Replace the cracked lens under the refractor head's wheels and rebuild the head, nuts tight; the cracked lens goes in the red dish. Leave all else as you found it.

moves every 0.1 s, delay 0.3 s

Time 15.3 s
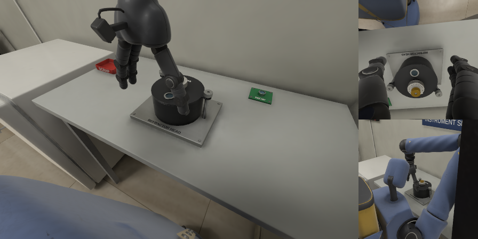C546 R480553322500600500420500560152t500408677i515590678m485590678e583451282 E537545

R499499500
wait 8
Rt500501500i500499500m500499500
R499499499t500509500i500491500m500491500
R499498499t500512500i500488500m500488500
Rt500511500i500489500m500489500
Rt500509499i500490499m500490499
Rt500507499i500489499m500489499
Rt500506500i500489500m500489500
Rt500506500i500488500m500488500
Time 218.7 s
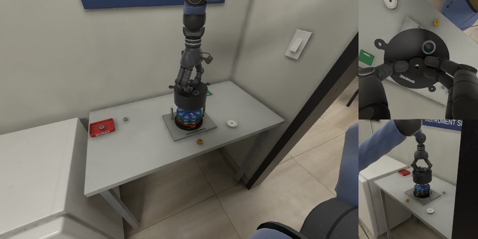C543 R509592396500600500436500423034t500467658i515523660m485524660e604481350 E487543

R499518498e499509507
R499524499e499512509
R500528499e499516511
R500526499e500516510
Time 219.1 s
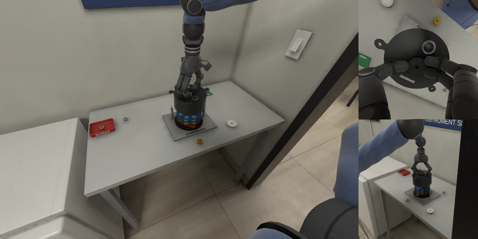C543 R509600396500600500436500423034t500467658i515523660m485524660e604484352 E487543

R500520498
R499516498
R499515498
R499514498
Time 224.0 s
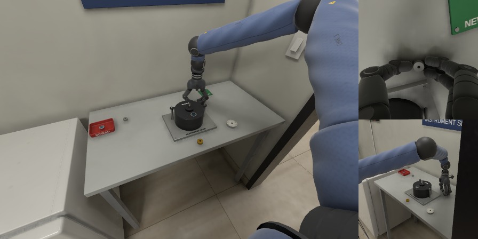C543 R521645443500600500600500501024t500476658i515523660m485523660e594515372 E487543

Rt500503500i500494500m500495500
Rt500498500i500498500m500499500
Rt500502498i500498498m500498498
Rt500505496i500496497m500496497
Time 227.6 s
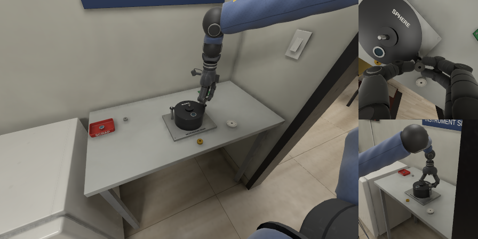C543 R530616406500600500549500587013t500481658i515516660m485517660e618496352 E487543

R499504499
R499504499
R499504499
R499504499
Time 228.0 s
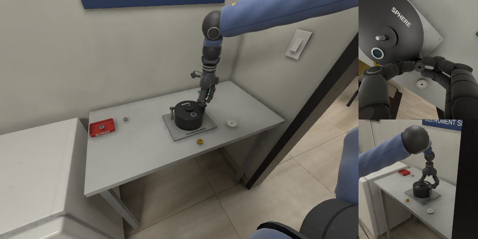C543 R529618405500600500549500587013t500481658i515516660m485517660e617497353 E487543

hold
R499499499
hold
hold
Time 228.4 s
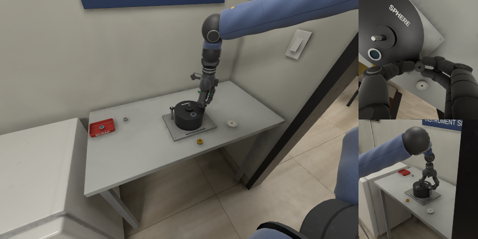C543 R529620405500600500549500587012t500481658i515516660m485517660e617498353 E487543

R499499500500520500500e500504502
R500499501500541500500
R500499501501548500500
R500499500501548499500e502510504
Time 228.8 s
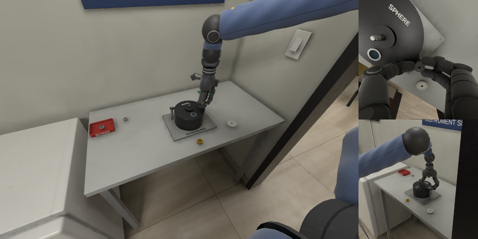C543 R529620406500600500559500581012t500481658i515515660m485517660e618498354 E487543

R500499500500548500500
R500499500500548500500e503509503
R500499500500547500500
R500499499500546499500
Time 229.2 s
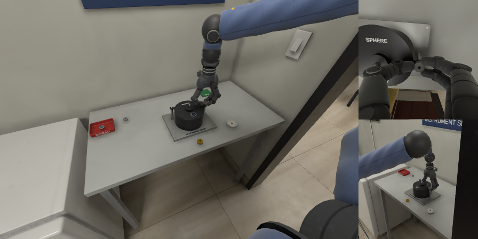C543 R530620406500600500598500521012t500481658i515515659m485517659e619502355 E487543

R500499499501547500500e503509502
R500499499501547500500
R500499499500547500500
R500499499500547500500e501509503
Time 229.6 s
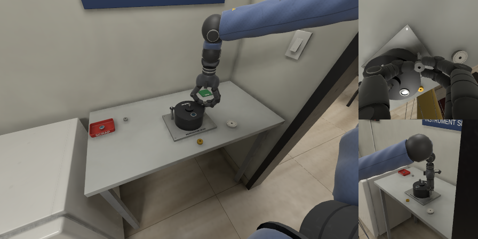C543 R530620406500600500588500452012t500481658i515515659m485517659e620505355 E487543

R500499498500547499500
R499499498500546499500
R499499498501546500500e502508502
R499499498501547500500
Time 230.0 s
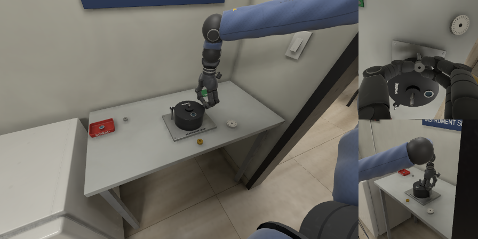C543 R530620407500600500534500406012t500481658i515515659m485517659e621509356 E487543

R499499498501547500500
R499499498500547500500e502508502
R498499498500547500500
R498499498500547499500
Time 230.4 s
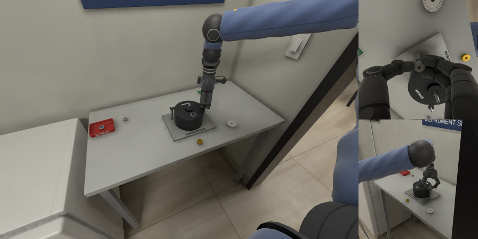C543 R530620407500600500457500410012t500481658i515515659m485517659e623512357 E487543

R498499498500547499500e501507502
R498499499501545500500
R498498499501545500500e499497499
R498499499500545500500e496490499
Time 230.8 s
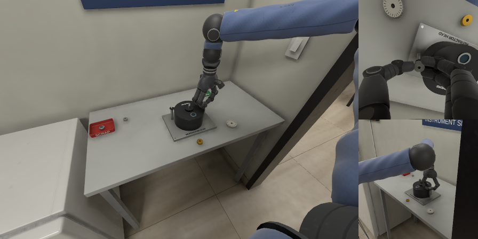C543 R530620406500600500412500453012t500481658i515515659m485516659e623514357 E487543

R497499499500544500500
R498499499500545500500e500504501
R498499500500546500500
R498499500501546499500
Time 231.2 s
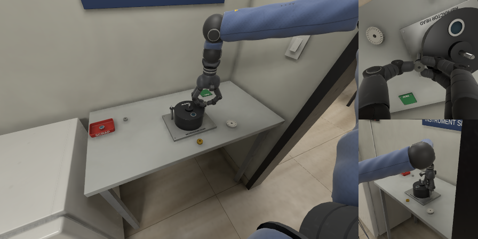C543 R530621406500600500404500527012t500480658i515515659m485516659e624513357 E487543

R498499500501546499500e500507503
R498499500500546500500t500506497i500497499m500496498e500499500
R498499500500546500500t500502499i500499500m500498500e499498500
R498498500500546500500t500499500i500501500m500501500
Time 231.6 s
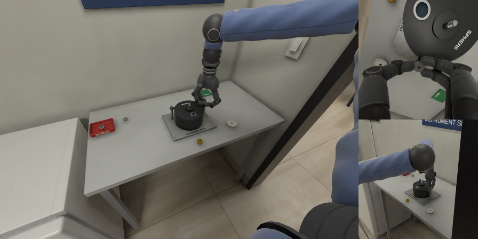C543 R530620406500600500444500583012t500480658i515515659m485516659e624515358 E487543

R499499500500534500500t500498500i500502500m500502500
R499499500500516500500t500497500i500504500m500503500
Rt500497500i500505500m500504500
Rt500496500i500507500m500505500
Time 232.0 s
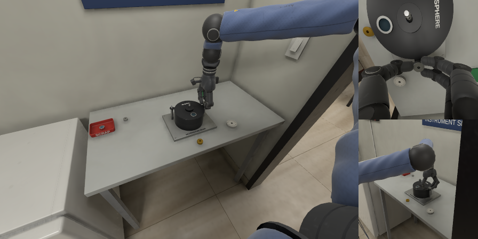C543 R530620406500600500495500600016t500478659i515515659m485517660e624516358 E487543

hold
Rt500499500
R500498498500487500500t500501500e500497499
R500499498500468500500
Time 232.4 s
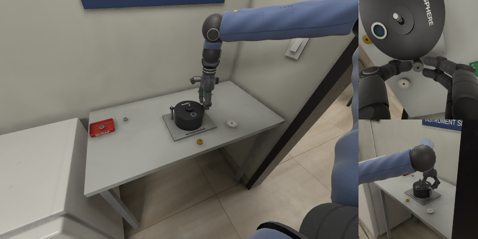C543 R530620406500600500498500600025t500474659i515522659m485522660e624516358 E487543

R499498499500456500500e499495499
R499498499500453500500
R499498499500453500500e500495498
R500499499500453500500
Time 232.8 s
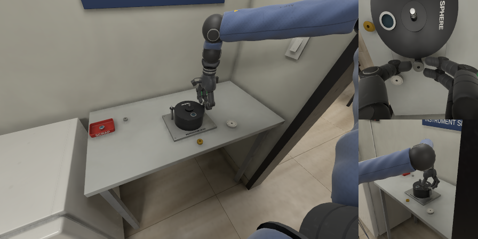C543 R530620406500600500451500587026t500475659i515523660m485523660e623514357 E487543

R500498499500454500500e499496499
R499498499500454500500
R499498500500453500500e498495499
R500499500499453500500
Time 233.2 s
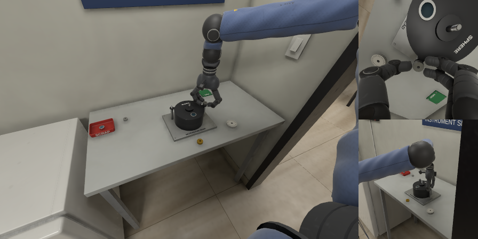C543 R530620406500600500409500542025t500475659i515523660m485523660e623511356 E487543

R500498499500453500500e497495499
R499499499500453500500
R499498499500453500500e498494499
R499499499500453500500
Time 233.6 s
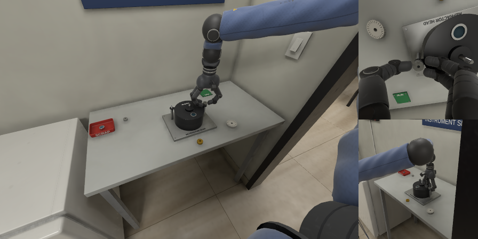C543 R530620406500600500404500472025t500475659i515523660m485523660e622508356 E487543

R499498499500454500500e498495499
R499498499500453500500
R499498499500453500500e497493498
R499499499499454500500
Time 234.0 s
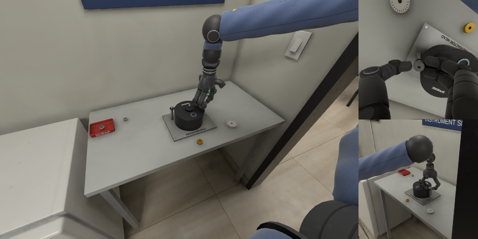C543 R530621406500600500445500416025t500475659i515523660m485523660e620505355 E487543

R498498499499453500500
R499498499500453500500e497493498
R499498499500453500500
R499498498500454500500
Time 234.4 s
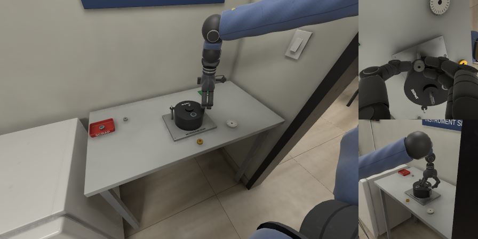C543 R530620407500600499514499401025t500475659i515523660m485523660e619502355 E487543

R499499498500453500500e497493498
R499499498500453500500
R499498499500453500500e497492498
R499498499500453500500
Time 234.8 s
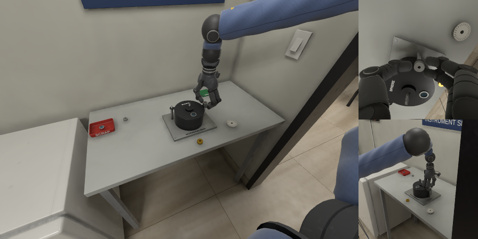C543 R530620406500600500581500441025t500475659i515523660m485523660e617498354 E487543

R499498498499452500500e497493498
R499498498499452500500t500505500i500496500m500496500
R500498499500452500500e496492497
R500498499500451501500t500505500i500496500m500496500
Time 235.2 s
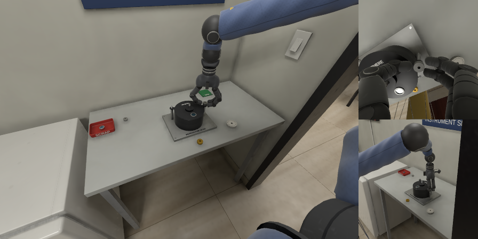C543 R530620406500600500600500510025t500475659i515523660m485523660e615494352 E487543

R500498498500451500500t500499500i500496501m500496501e495491497
R500499498500451500500i500496501m500496501
R500499499499466500500i500495500m500495500
R500498499500486500500i500495500m500501500
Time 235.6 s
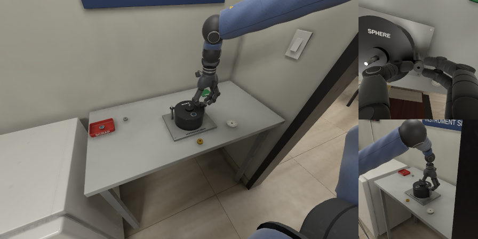C543 R530620406500600500566500575018t500478659i515518660m485518660e613489351 E487543

Ri500495500
R499498499500500500500t500503499i500499499m500498499
Rt500506498i500498498m500495498
R499499499500501500500
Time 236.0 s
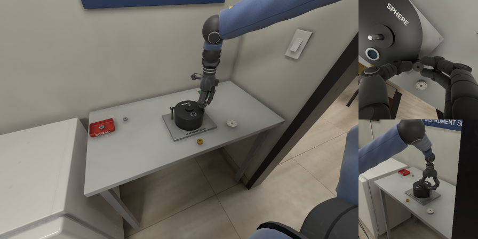C543 R530620406500600500549500587017t500476659i515514661m485518660e612487350 E487543

R499499499500515500500i500497498e506511504
R499498499501535500500t500505497m500496498
R499499499501546500500t500506497i500496498m500495498
R499499499500549500500t500507496m500494497
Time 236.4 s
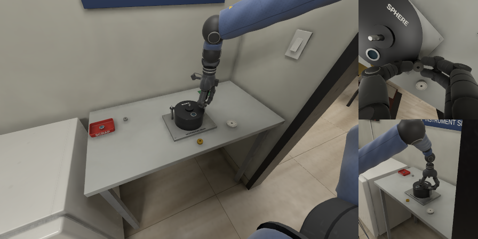C543 R530620406500600500562500578014t500478659i515514660m485516660e613489351 E487543

R499498499500549500500t500508496i500495497m500493497e504511504
R499498499500548500500
R499498499500547500500i500494498m500492497
R499498500501547500500t500508496e504510504
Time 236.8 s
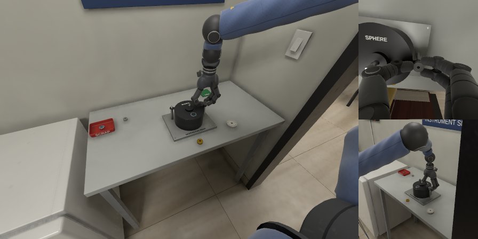C543 R530620406500600500597500525013t500479658i515514659m485516660e616494352 E487543

R499498500501547499500
R499498499500547499500
R499499499500547500500e504511503
R499499499501547500500
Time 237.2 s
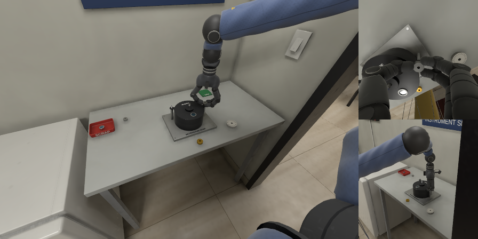C543 R530621406500600500585500448012t500480658i515513660m485516660e617498354 E487543

R499498499501547500500e503510503
R499499499500547500500
R499499499500546500500e503508502
R499498500500546500500
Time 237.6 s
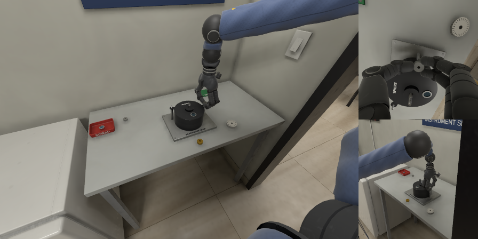C543 R530621406500600500538500407012t500480658i515513660m485516660e619502355 E487543

R498498499501547499500
R499499499501547499500e503510503
R498499500500547500500
R498498499500547500500e502508502
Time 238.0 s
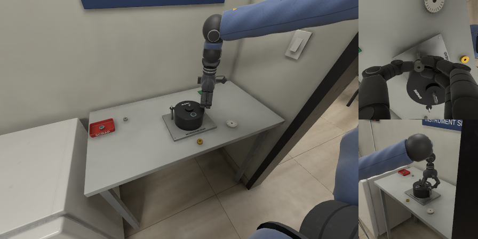C543 R530620406500600500460500408012t500480658i515514660m485516660e621506355 E487543

R499499499500547500500
R499499500501547499500e502508503
R499498500501547499500
R498499499500547500500e501507502
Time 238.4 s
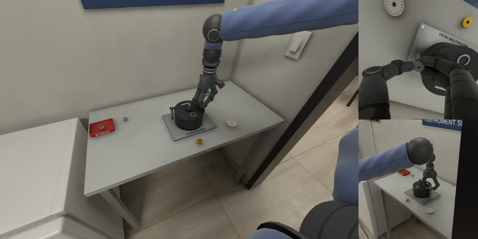C543 R530620406500600500414499449012t500480658i515514660m485515660e622509356 E487543

R499499500500547500500
R499498500500547500500
R499498499500547500500e501507502
R499499499500547499500
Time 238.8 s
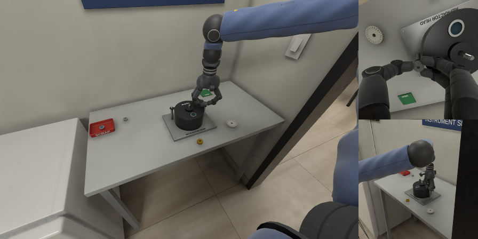C543 R530620406500600500404500527012t500480658i515513660m485515660e623511357 E487543

R499499499500546499500
R499498499500546500500t500506497i500496498m500494497e501507502
R499498499500547500500t500502499i500499499m500498499
R499499499501546500500t500499500i500501500m500501500e500506502
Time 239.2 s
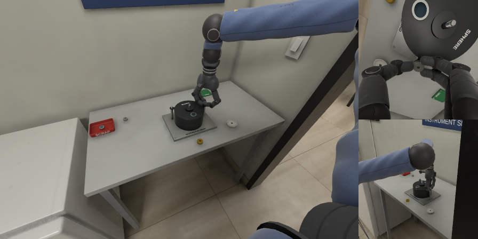C543 R530620406500600500445500583012t500479658i515513660m485515660e624515358 E487543

R499499499501533500500t500498500i500502500m500502500
R499498499500514500500t500497500i500504500m500503500
Rt500496500i500505500m500504500
Rt500495500i500510500m500508500
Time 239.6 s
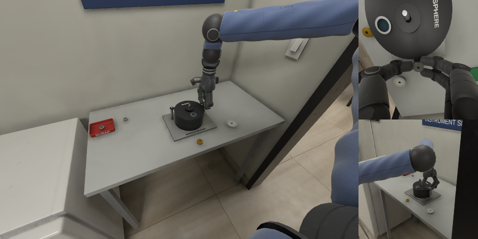C543 R530620406500600500497500600016t500477659i515515660m485517660e624516358 E487543

Rt500498500i500508500m500506500
Rt500501500i500505500m500503500
hold
R500499499500486500500
